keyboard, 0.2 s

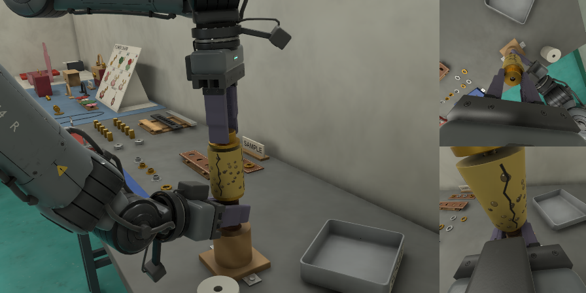R -3 317 600, 65 34 68, 72 0 -69, 34. L -7 180 595, 0 100 0, -32 0 -95, 35. Base. Camera 417, -2 33 95, 100 7 0

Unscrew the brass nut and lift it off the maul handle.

R> x12 L> q22 x12
